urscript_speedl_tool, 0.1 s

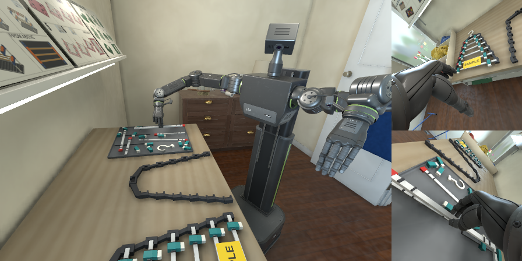R -206 459 1042, -1 100 1, 11 2 -99, 9, tips 13 28 105, 20 49 106, 6 51 106, -8 34 53, -18 33 48. L 350 253 380, 0 100 0, 78 0 63, 81, tips 13 10 103, 18 -89 104, 3 -90 105, -11 -90 102, -24 -88 86. Base. Camera 523, 2 42 91, 100 -4 0

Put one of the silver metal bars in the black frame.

speedl(in_tool([0.163, 0.191, 0.000, -0.01, 0.03, 0.79]), a=5) # right
rq_move(255) # right
set_thumb([0.000, 0.000, 0.000]) # right
set_index([0.000, 0.000, 0.000]) # right
set_middle([0.000, 0.000, 0.000]) # right
set_ring([0.000, 0.000, 0.000]) # right
set_little([0.000, 0.000, 0.000]) # right
speedl(in_tool([0.000, 0.000, 0.000, 0.00, 0.00, 0.00]), a=5) # left
rq_move(0) # left
set_thumb([0.000, 0.000, 0.000]) # left
set_index([0.000, 0.000, 0.000]) # left
set_middle([0.000, 0.000, 0.000]) # left
set_ring([0.000, 0.000, 0.000]) # left
set_little([0.000, 0.000, 0.000]) # left
set_base([0.000, 0.000, 0.00])
